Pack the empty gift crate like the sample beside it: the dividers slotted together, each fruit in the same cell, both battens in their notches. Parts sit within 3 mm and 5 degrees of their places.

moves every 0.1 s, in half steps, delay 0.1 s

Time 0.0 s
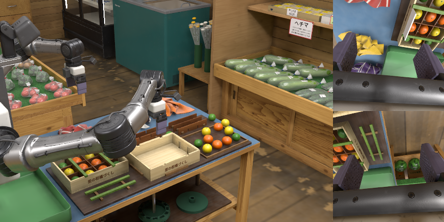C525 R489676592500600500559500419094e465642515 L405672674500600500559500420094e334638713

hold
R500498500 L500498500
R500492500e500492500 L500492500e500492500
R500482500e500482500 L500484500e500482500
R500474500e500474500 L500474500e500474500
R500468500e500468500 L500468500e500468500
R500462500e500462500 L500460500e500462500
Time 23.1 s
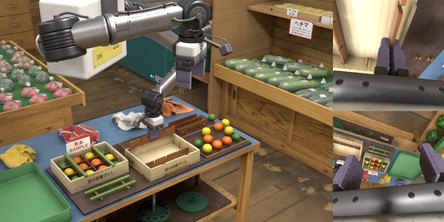C525 R518601517500600500460500409094e439566499 L488726660500600500441500581003e529649725

L523502469
L510500485
hold
hold
hold
hold
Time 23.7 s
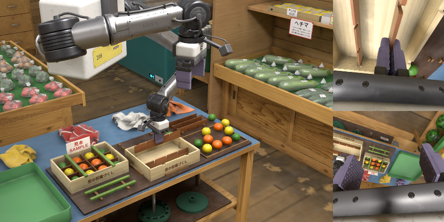C525 R518601517500600500460500409094e439566499 L493726654500600500441500581003e532649718

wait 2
L502504501
L502510501
L500514500
L498516499
L500518500
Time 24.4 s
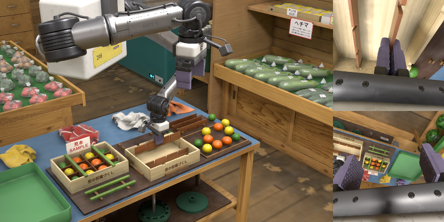C525 R518601517500600500460500409094e439566499 L493728654500600500441500581003e531649718

L500518500
L500510500
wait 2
L500500500
L500502500
L500512500
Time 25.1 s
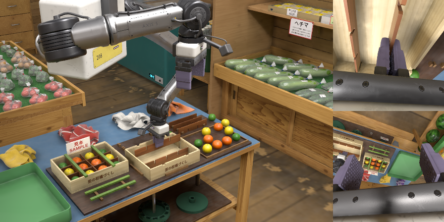C525 R518601517500600500460500409094e439566499 L493731654500600500441500581003e530651718

L500522500
L500532500
L500538500
L500534500
L500524500
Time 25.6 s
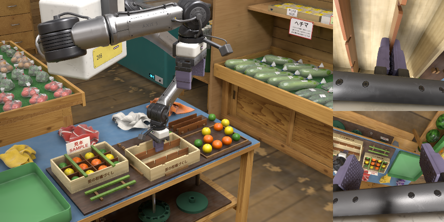C525 R518601517500600500460500409094e439566499 L493738654500600500441500581003e529654716

L500512500
L500504500
hold
hold
L500502500500500500512
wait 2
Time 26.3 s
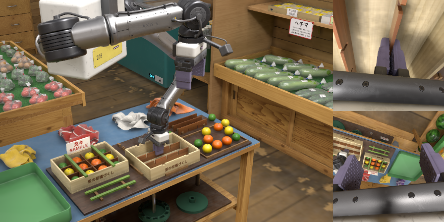C525 R518601517500600500460500409094e439566499 L493741654500600500441500581003e528655716

hold
hold
L500498500
hold
hold
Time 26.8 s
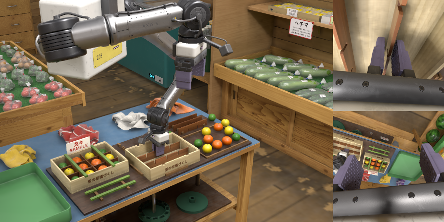C525 R518601517500600500460500409094e439566499 L493741654500600500441500581015e527655716

hold
hold
L500484500
L500464500
L504440502
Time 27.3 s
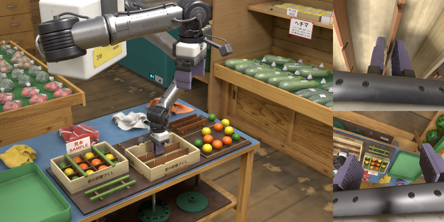C525 R518601517500600500460500409094e439566499 L493739654500600500441500581015e528654716

L506424510e524462519
L519438532
L536464557500500500511
L552488583
L563502600
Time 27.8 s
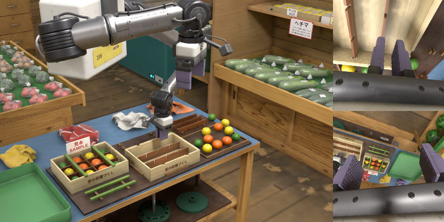C525 R518601517500600500460500409094e439567499 L498725662500600500441500581015e532644725

L570510608
L570512608
L570510608e477436571
L568510607e478440560
L571512607
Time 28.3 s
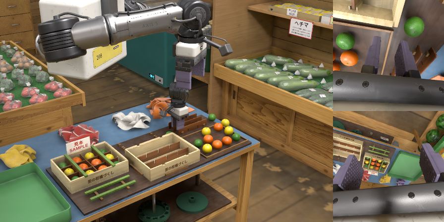C525 R518601517500600500460500409094e439566499 L517727691500600500441500581026e527627749

L567516605
L558520593
L551522576
L536518552
L521514533
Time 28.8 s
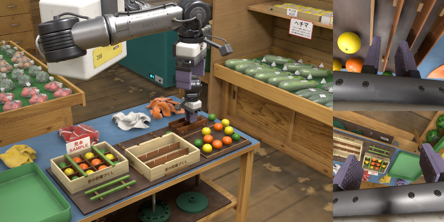C525 R518601517500600500460500409094e439567499 L532732714500600500441500581026e522618759

L510508516
L503502504
hold
hold
hold
L500514500
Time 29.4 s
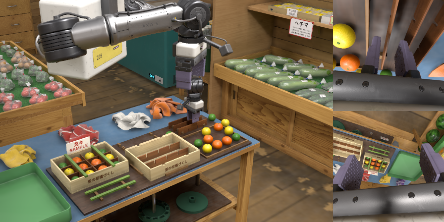C525 R518601517500600500460500409094e439567499 L535733719500600500441500581026e521617759

L500530500
L499536497
L500534500
L500528500
L500518500
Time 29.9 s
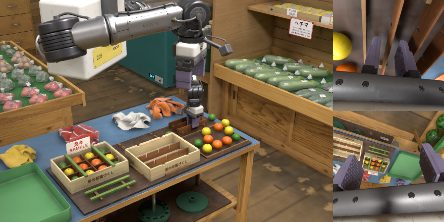C525 R518601517500600500460500409094e439567499 L535741719500600500441500581026e523622756

L500508500
hold
L499500502
L500500500500500500474
hold
L500500500
hold
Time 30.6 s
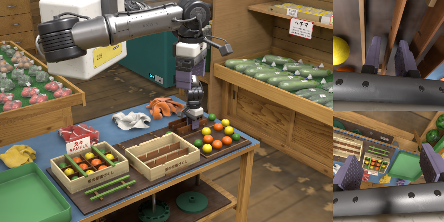C525 R518601517500600500460500409094e439567499 L535743719500600500441500581026e524624754

hold
hold
hold
hold
hold
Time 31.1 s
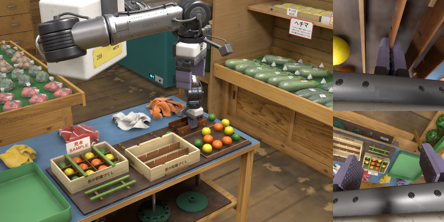C525 R518601517500600500460500409094e439567499 L535743719500600500441500581003e524624754

hold
hold
L500482500
L500462500
L500438500e487456529
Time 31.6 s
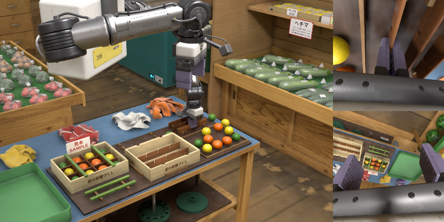C525 R518601517500600500460500409094e439567499 L535742719500600500441500581003e523623755

L496422491e482448534
L481430468500496500500e484464526
L463450440500490500500e497490505
L447476412500472500500
L435496394500452500500
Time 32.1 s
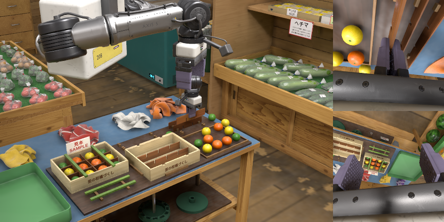C525 R518601517500600500460500409094e439566499 L531725712500600500438500579003e520614761

L430506387500436500500
L428506386499426502500
L430504387499420502500
L431504390500418500500e512582430
L431504390500416500500e504586423
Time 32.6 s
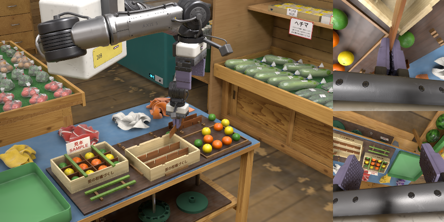C525 R518601517500600500460500409094e439566499 L513725683500600500405500531003e526631748

L434504389500418500500e492592419
L431506390500422500500e482594414
L431506390498428499500e472592411
L437504400498444499500e467578415
L447502416500460500500e468562423
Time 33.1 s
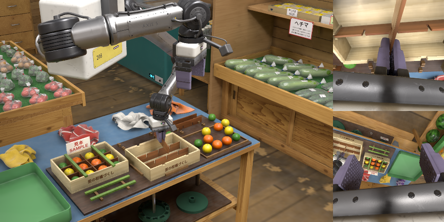C525 R518601517500600500460500409094e439566499 L494726653500600500409500459003e523656725

L463502440500476500500
L478502464
L492500485
L497500496
L500500500
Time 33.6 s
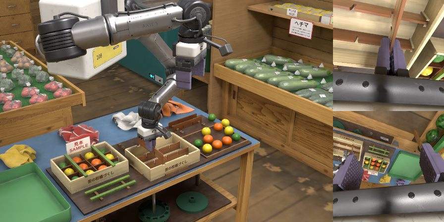C525 R518601517500600500460500409094e439566499 L485727638500600500419500441003e517666712

hold
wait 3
L500504500500498500500
L498508499
L498514499
L500518500
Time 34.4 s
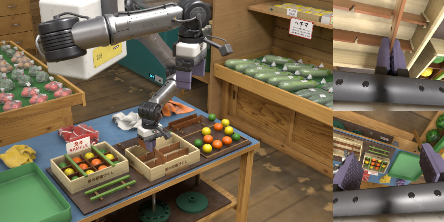C525 R518601517500600500460500409094e439566499 L485727638500600500419500441003e517666712

L502520501
L500518500
L500512500
hold
hold
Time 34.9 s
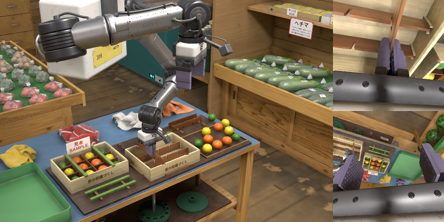C525 R518601517500600500460500409094e439566499 L485732638500600500419500441003e515667712

hold
L499510502
L500522500
L498532499
L500536500
L500532500
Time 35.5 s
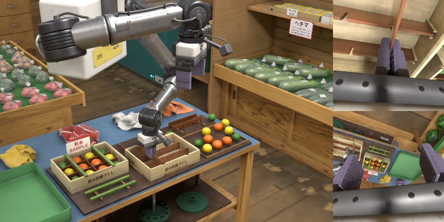C525 R518601517500600500460500409094e439566499 L485736638500600500419500441003e514668711

L500524500
L500514500e503500495
L500504500
hold
hold
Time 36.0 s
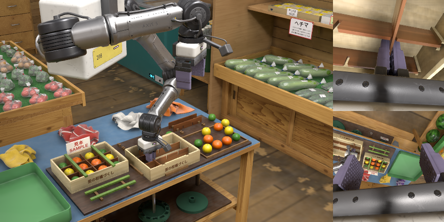C525 R518601517500600500460500409094e439566499 L485741638500600500419500441003e513669710

L500502500500500500512
hold
hold
hold
hold
hold
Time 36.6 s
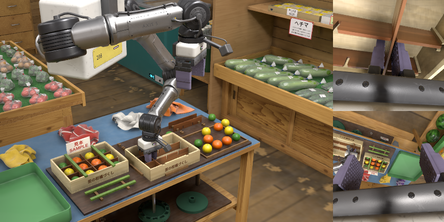C525 R518601517500600500460500409094e439566499 L485742638500600500419500441015e513669710

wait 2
L500484500
L500464500
L502442501
L503428506
L513436527500506500500
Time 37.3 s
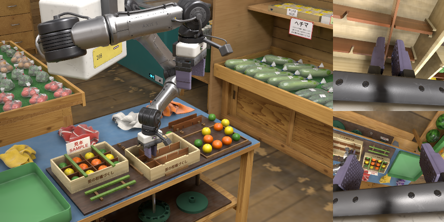C525 R518601517500600500460500409094e439566499 L485732638500600500419500441015e515668712

L527456552500512500511
L542482580502526501500e533442571
L549500600502540501500e531430584
L555506607500552500500e523422591
L553506611500560500500e515418589
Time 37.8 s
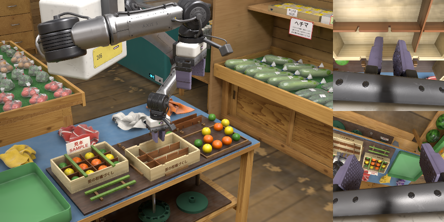C525 R518601517500600500460500409094e439566499 L494725657500600500408500462025e522655727

L555506612500566500500e510416582
L556508610500568500500e503416576
L556508610500570500500
L554508609500572500500
L554508609500572500500
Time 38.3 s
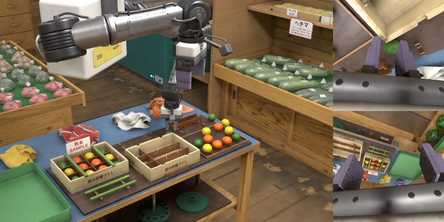C525 R518601517500600500460500409094e439566499 L508727684500600500401500517026e524633749

L556508610500568500500
L554510609501562498500
L551514605501556498500
L545518591500544500500
L540520575500532500500
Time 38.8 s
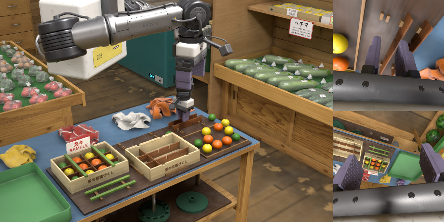C525 R518601517500600500460500409094e439566499 L524730716500600500431500573026e518617762

L527518552500520500500
L515512532502510501500
L506506514
L503502504
hold
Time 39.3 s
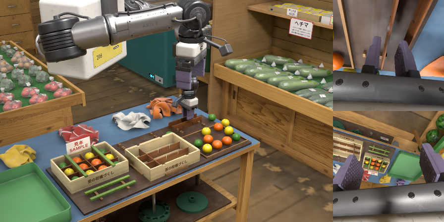C525 R518601517500600500460500409094e439566499 L529733727500600500441500581026e517615764

hold
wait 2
L500514500
L500530500
L499536497
L501534498
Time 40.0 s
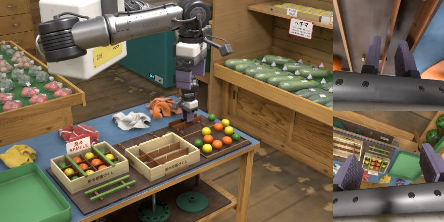C525 R518601517500600500460500409094e439566499 L529738727500600500441500581026e518617762

L500526500
L500518500
L499510502
hold
hold
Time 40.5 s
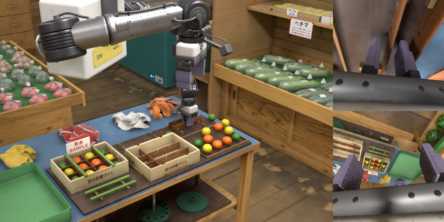C525 R518601517500600500460500409094e439566499 L529743727500600500441500581026e520622759

L503498499499500497474
hold
L500500500500500500500
hold
L500500500
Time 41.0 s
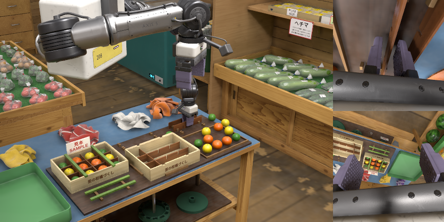C525 R518601517500600500460500409094e439566499 L529743726500600500441500581017e520622759

hold
hold
hold
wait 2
L500484500
L500464500
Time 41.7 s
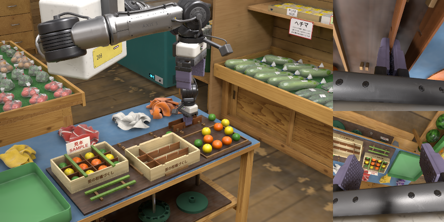C525 R518601517500600500460500409094e439566499 L529743727500600500441500581003e520622759

L500440500
L497426494
L490430472500498500500
L478446446500492500500
L466472413499472502500
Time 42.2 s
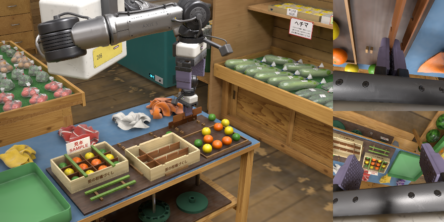C525 R518601517500600500460500409094e439566499 L528727724501600500441500580003e515612766

L457496392499452502500
L453506383500436500500
L453506386500426500500
L457504392500420500500e530566441
L460504396500420500500
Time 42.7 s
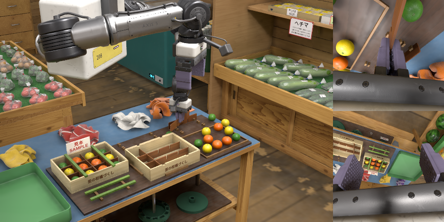C525 R518601517500600500460500409094e439566499 L517725697500600500411500545003e521623757

L460504396500420500500
L458504395498420499500
L456504389498420499500
L456504389499426502500e497580415
L460504398500440500500e496570417
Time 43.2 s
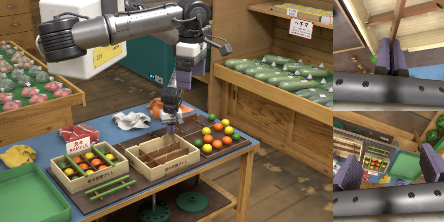C525 R518601517500600500460500409094e439567499 L506726668500600500404500472003e524644739

L466502413500458500500
L475502440500476500500
L486502466
L494502486
hold
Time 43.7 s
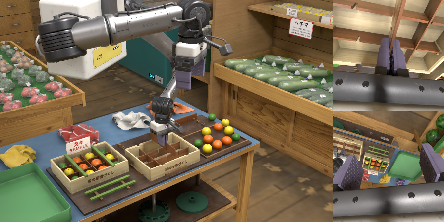C525 R518601517500600500460500409094e439567499 L498726648500600500419500442003e523658722

L500500500
hold
hold
L500500500500498500500
hold
hold
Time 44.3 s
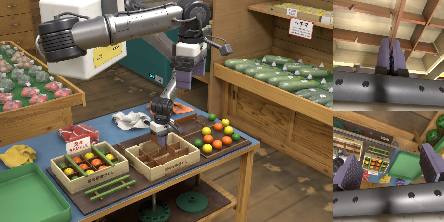C525 R518601517500600500460500409094e439567499 L497726647500600500419500441003e522658722

L500504500
L500508500
L500514500
L500518500
L500520500
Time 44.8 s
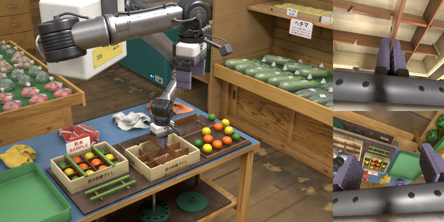C525 R518601517500600500460500409094e439567499 L497729647500600500419500441003e522659721

L500518500
L500510500
hold
hold
L500512500
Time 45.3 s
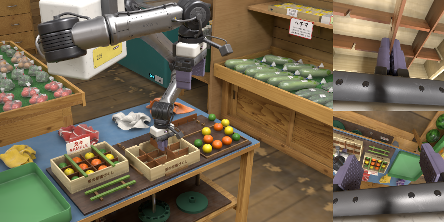C525 R518601517500600500460500409094e439567499 L497732647500600500419500441003e521660721

L500524500
L498532499
L500536500
L500532500
L500522500
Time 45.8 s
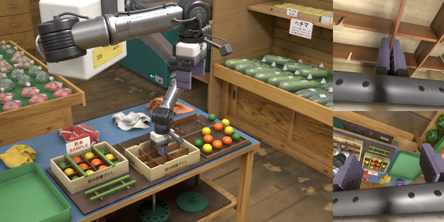C525 R518601517500600500460500409094e439567499 L497739647500600500419500441003e519662720

L500512500
hold
hold
L500500500500500500512
hold
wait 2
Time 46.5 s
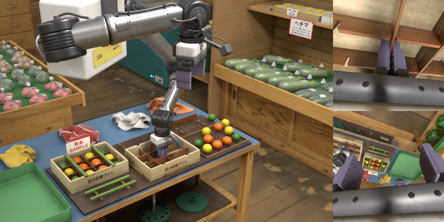C525 R518601517500600500460500409094e439567499 L497741647500600500419500441007e518663719

hold
hold
hold
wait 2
L500484500e509490500
L500464500
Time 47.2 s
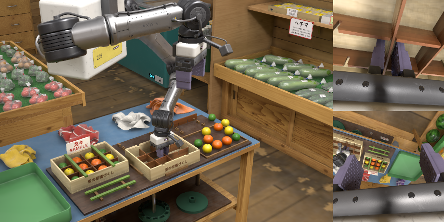C525 R518601517500600500460500409094e439567499 L497741647500600500419500441015e518663719

L503438504
L503424511500502500500
L511438535500508500500
L518464566500518500511
L526486597500534500500e513434579
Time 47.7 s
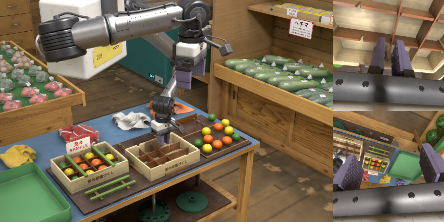C525 R518601517500600500460500409094e439566499 L499726652500600500417500445015e522656725

L533502614502550501500
L538508621502564501500
L535508624500574500500
L535508624500578500500
L536508622500580500500
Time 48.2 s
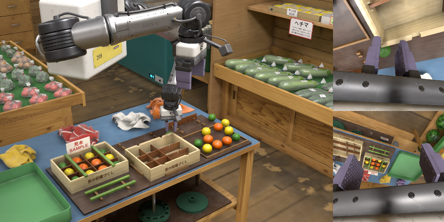C525 R518601517500600500460500409094e439566499 L508726684500600500400500496026e523637748

L537508620500580500500
L534508621500578500500
L536512622500574500500e476440542
L535516619500568500500
L531520606500554500500
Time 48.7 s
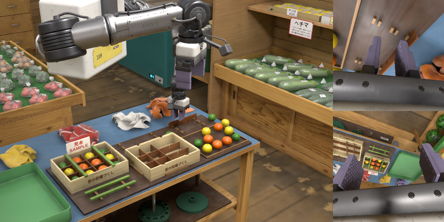C525 R518601517500600500460500409094e439566499 L518729717500600499422500563026e516618764

L524522589500540500500
L518518561501524498500
L513512536501510498500e489500508
L505506516502504501500
hold
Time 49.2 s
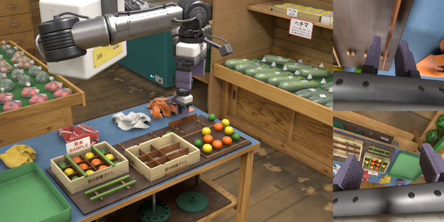C525 R518601517500600500460500409094e439566499 L523733735500600500441501581026e512613768

hold
hold
L500500500
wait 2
L500514500
L500528500
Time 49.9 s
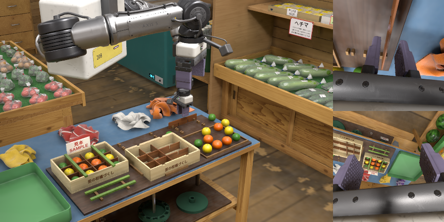C525 R518601517500600500460500409094e439566499 L523734735500600500441500581026e512613768

L498536499
L500534500
L500526500
L500518500
L500510500
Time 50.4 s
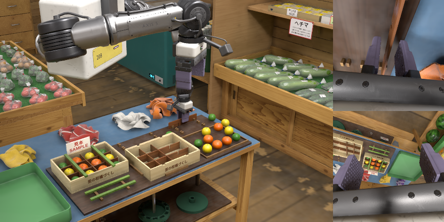C525 R518601517500600500460500409094e439566499 L523742735500600500441500581026e515619764

hold
hold
L500500500500500500474
hold
hold
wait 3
